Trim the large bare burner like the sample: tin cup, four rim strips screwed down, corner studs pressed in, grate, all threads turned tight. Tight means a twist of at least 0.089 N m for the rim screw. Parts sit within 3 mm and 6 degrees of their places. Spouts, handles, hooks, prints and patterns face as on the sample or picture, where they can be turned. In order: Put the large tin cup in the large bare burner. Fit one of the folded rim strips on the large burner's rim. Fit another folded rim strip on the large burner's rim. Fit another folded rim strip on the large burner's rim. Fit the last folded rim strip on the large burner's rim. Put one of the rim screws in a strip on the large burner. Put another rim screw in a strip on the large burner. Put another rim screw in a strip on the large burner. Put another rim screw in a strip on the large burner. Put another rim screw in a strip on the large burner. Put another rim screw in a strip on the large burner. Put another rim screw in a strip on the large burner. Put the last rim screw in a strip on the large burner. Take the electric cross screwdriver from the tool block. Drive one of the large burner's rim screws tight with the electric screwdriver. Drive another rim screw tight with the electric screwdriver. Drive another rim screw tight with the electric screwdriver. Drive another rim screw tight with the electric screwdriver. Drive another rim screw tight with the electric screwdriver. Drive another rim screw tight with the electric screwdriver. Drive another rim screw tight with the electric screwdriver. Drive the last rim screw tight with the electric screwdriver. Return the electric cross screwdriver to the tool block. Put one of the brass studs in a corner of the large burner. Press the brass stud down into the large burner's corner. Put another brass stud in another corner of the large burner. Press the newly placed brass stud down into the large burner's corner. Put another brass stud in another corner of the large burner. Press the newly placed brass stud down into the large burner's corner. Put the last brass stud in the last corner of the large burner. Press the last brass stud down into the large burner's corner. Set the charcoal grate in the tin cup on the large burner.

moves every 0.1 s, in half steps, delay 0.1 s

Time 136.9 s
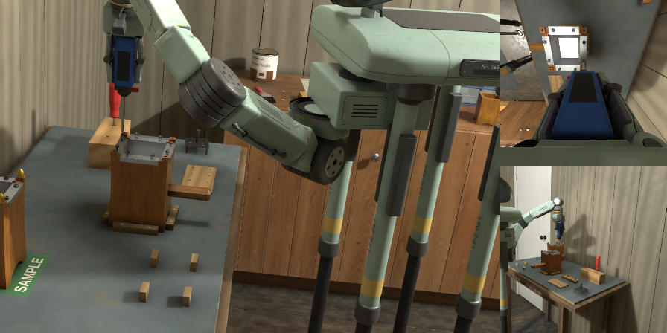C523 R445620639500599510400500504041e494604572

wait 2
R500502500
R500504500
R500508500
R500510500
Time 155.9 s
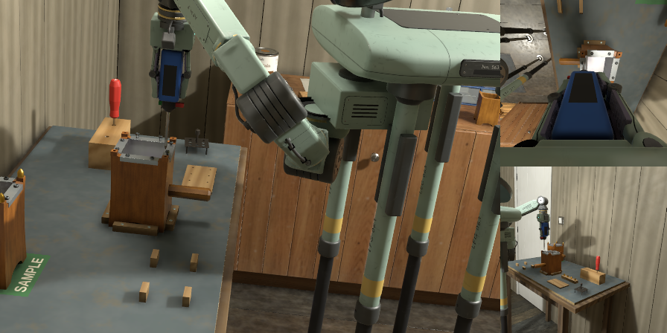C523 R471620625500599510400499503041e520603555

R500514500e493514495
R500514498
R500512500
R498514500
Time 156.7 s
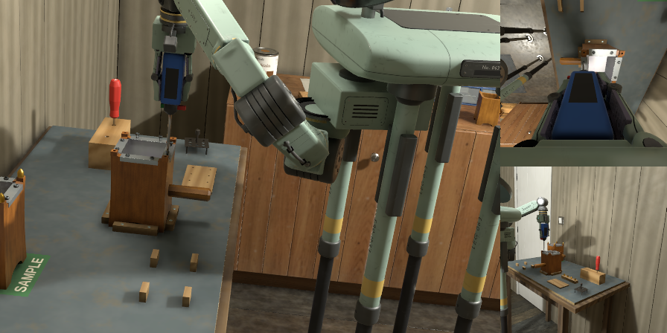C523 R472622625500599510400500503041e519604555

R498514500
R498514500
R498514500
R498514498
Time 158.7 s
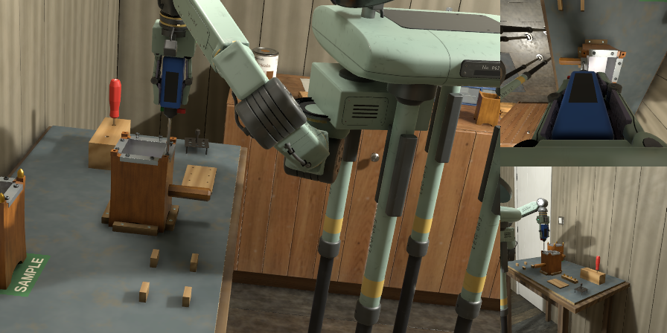C523 R472624625500599511400500502041e520605554

hold
hold
hold
R498506500
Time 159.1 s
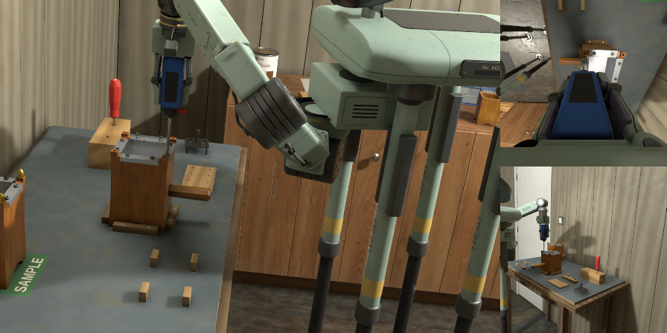C523 R472624625500599511400500502041e520605554

R498502500
R498500500500494500500
R500498500500488500500
R500492500500490500500
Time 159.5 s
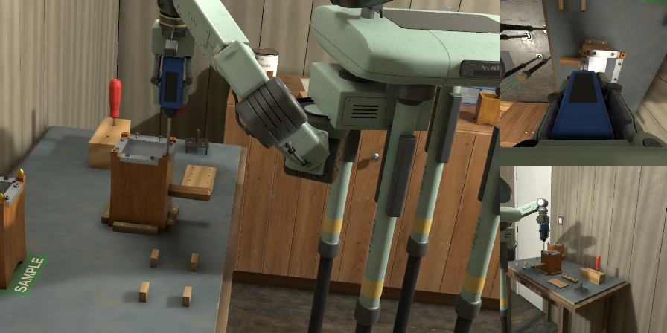C523 R472624625500599511400500498041e521604554

R500484500
R500480500
R500482502
R502488512500502500500
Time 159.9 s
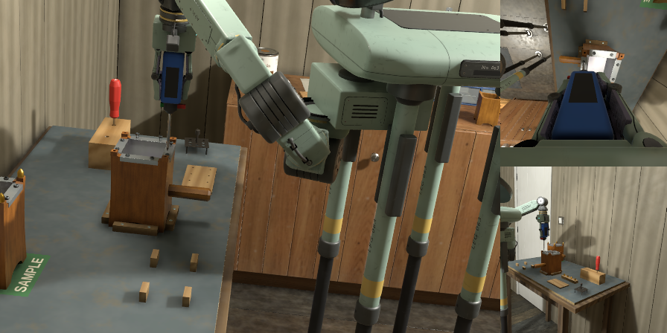C523 R472620625500599511400500496041e521602555

R501494524500504500500
R501498542500508500500
R503500556500510500500
R502500550500508500500e473488522
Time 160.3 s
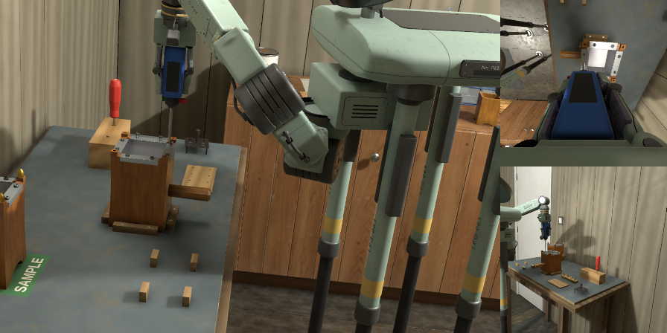C523 R472620633500599510400500501041e517599560

R502498534500506500500
R500504516
R501510504
R500514498
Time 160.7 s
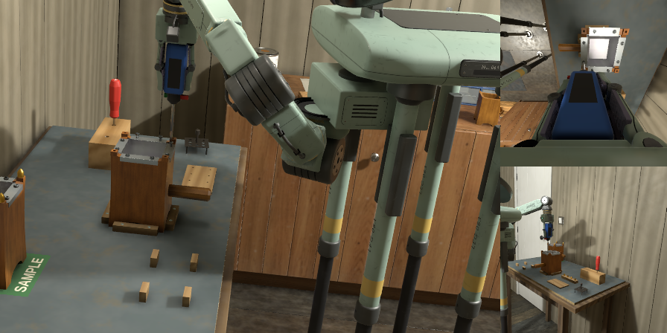C523 R472621638501599510400500504041e514598561

R500514498
R500512500
hold
R498514500500500500500
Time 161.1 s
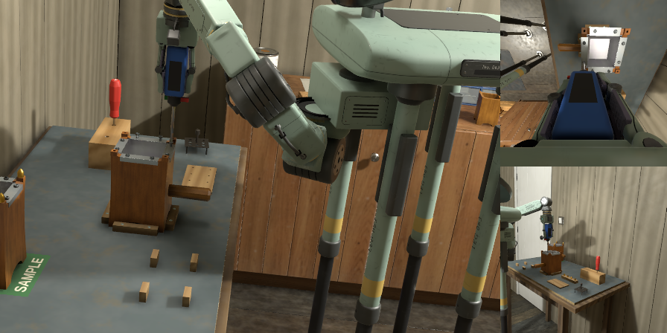C523 R472622638500599510400500504041e515598561

hold
R498514500
R498514500
R498514500
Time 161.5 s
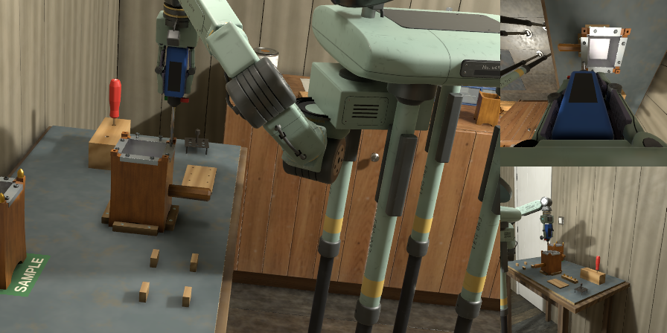C523 R472622638500599511400500504041e515599561

R498514500
R498514500
R498514500
R498514500
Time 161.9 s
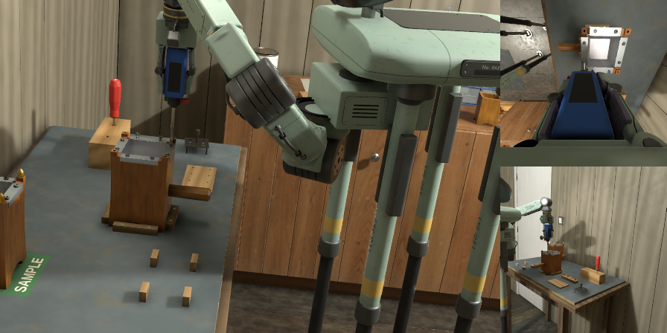C523 R472623638500599511400500504041e515599561

hold
R498514500
hold
R498514500
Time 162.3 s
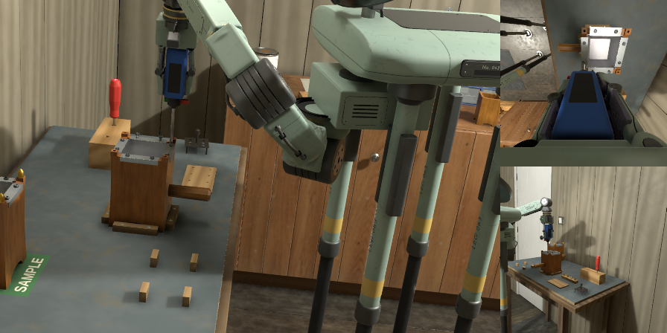C523 R472623638501599511400500504041e515599561

hold
hold
R500514500
hold
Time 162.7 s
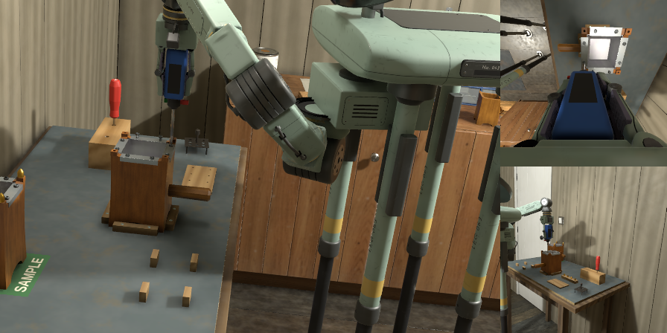C523 R472623638500599511400500504041e515599560

hold
R498512500
R498512500
hold
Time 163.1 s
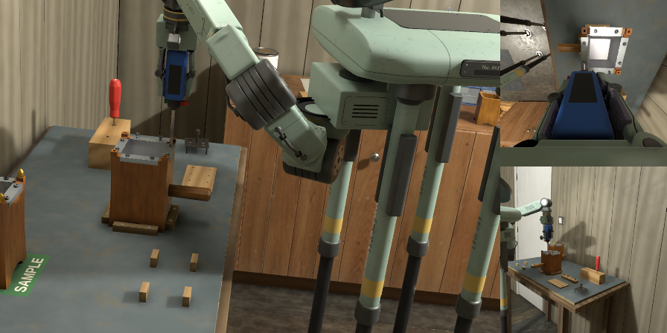C523 R472624638500599511400500503041e515599560

hold
hold
hold
hold
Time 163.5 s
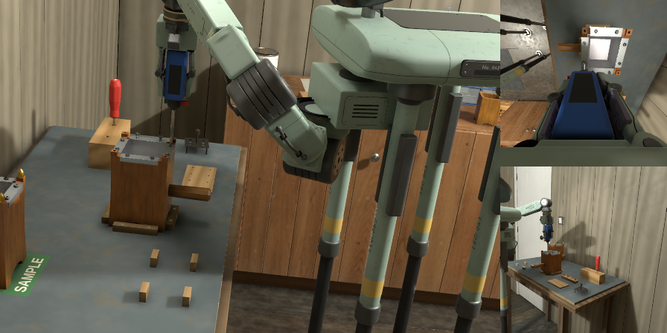C523 R472624638500599511400500502041e515599560

hold
hold
R498506500
R498502500500502500500
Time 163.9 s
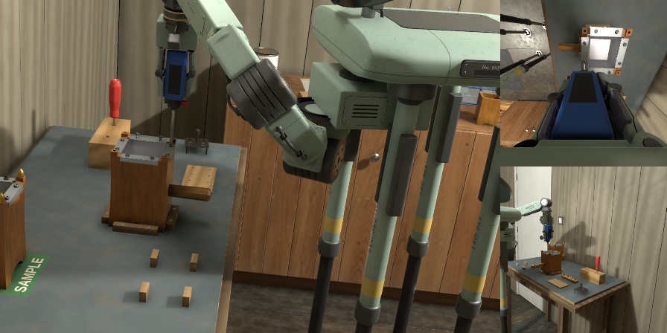C523 R472624638500599511400500502041e515599560

R498500500500494500500
R500498500500488500500
R500492500500490502500
R500484500
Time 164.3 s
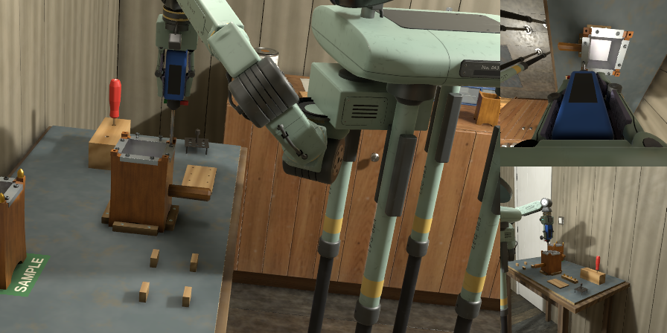C523 R472623638500599511400500497041e516598561

R500480500
R498482502
R488488514500504500500
R475494525500508500500e465496523
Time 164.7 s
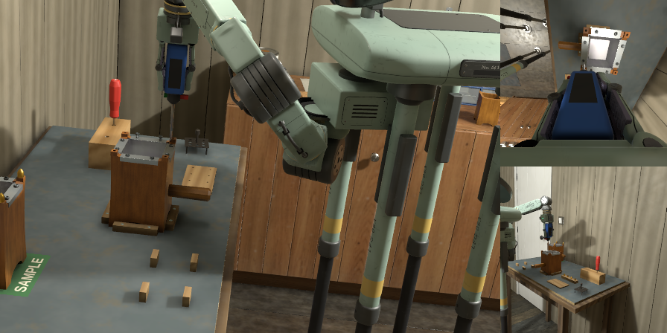C523 R471620639499599511400500497041e516596562

R470498534500510500500e455500528
R472500532500510500500e459502525
R482506518
R495510507
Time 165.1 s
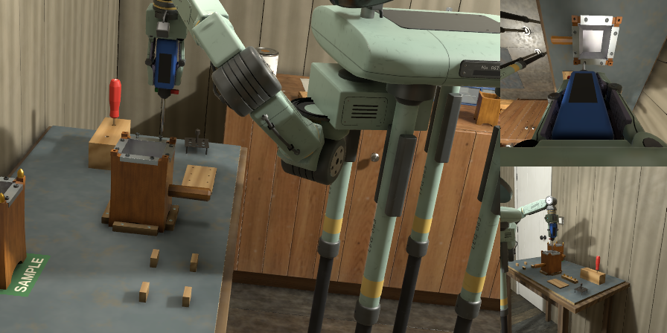C523 R465621645501599510400500504041e507596567

R502514500
R502514498
hold
R498514500
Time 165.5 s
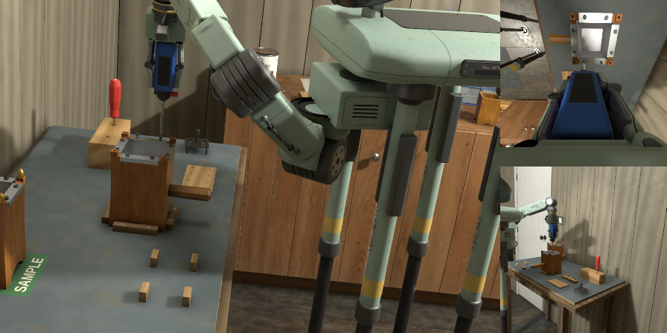C523 R466622645500599511400500504041e508597566

hold
R498514500
hold
R498514500
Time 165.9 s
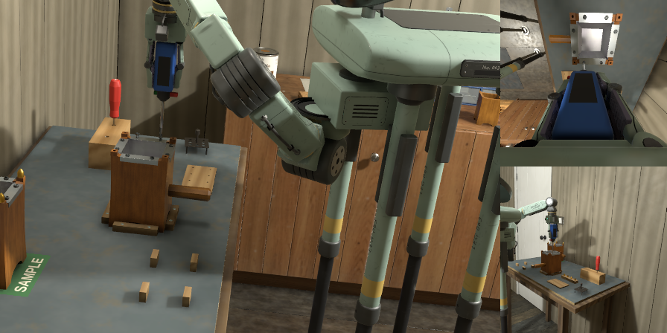C523 R466622645500599511400500503041e508597567

R498514500
R498514500
R498514498
R498514498
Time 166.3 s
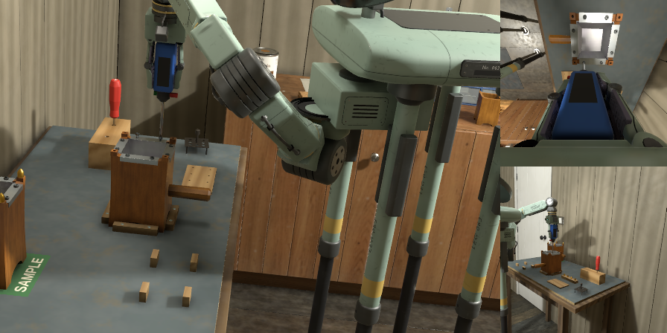C523 R466622645500599511400500503041e508597567

R498514500
R498514500
hold
R498514500
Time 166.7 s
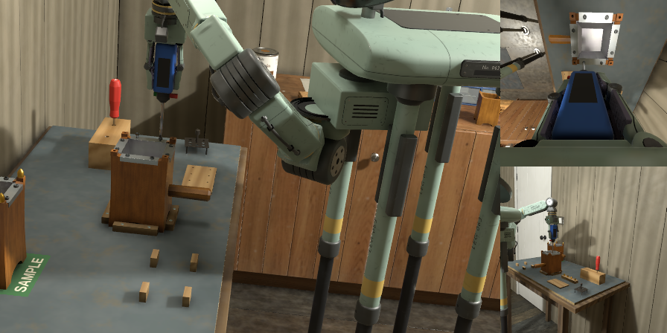C523 R466623645500599511400500503041e508597566

hold
R498514500
hold
R498514498
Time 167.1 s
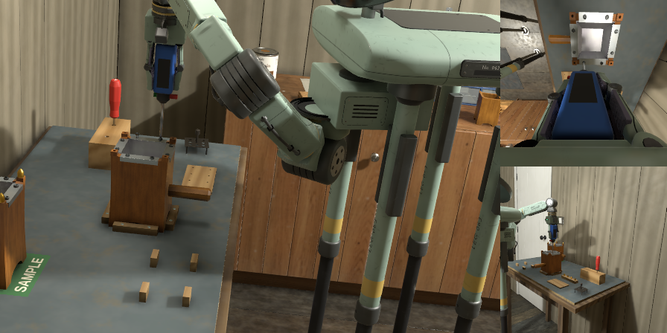C523 R466623645500599511400500503041e508597566

hold
hold
R498514500
hold
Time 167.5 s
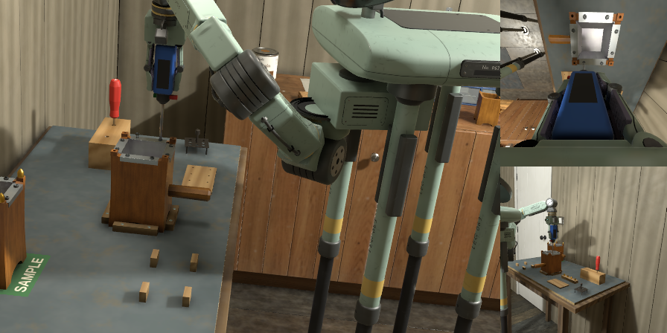C523 R466624645501599511400500503041e508597566

hold
hold
hold
hold
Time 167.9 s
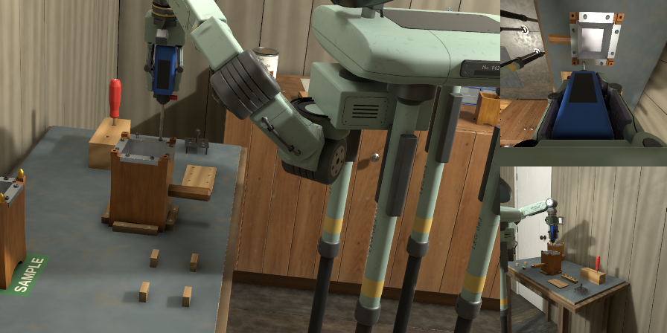C523 R466624645500599511400500502041e508597566

hold
hold
hold
R500506500
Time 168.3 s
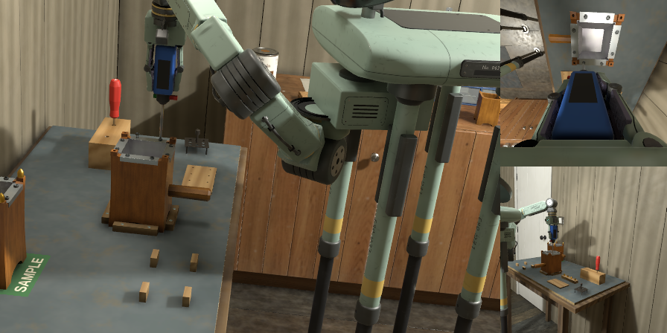C523 R466624645500599511400500502041e508597566

R500502500
R500500500500496500500
R498498500500488500500
R500492500500488500500e504494501
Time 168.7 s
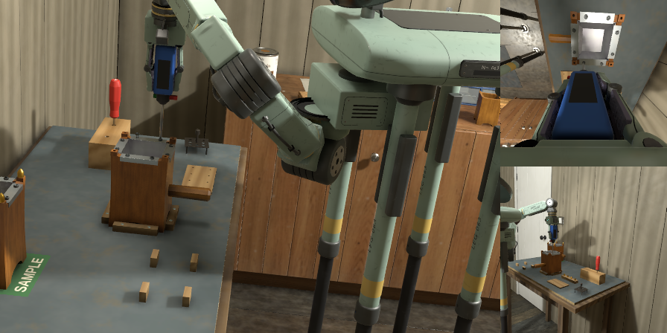C523 R465624645500599511400501498041e509596566

R500484500e496498502
R500480500e495500505
R498480500e493500505
R490488499498502500500
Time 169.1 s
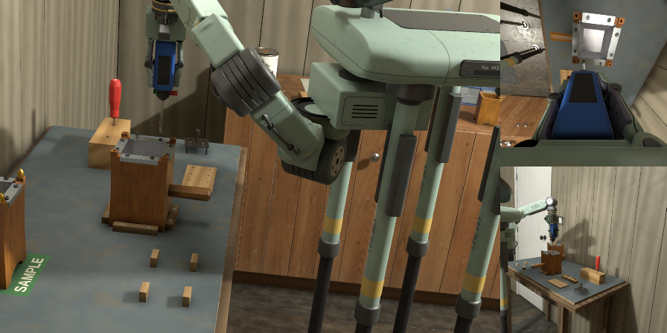C523 R465620645500599511400500495041e508596567

R476496501498506500500
R456500502500508500500
R444500503500510502500
R452498502500508502500
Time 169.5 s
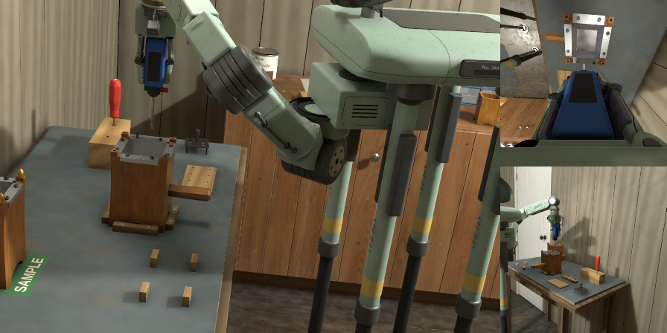C523 R457620645501599510400500501041e503596570

R468498502500506502500
R484504500
R494510499
R500514500
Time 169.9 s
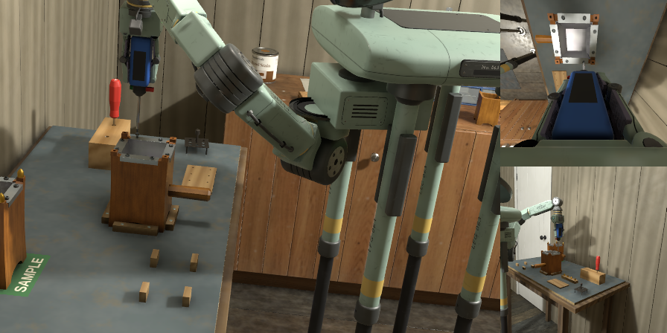C523 R452621645500599510400500504041e500597572

R502514500
R500512498
hold
R498514498
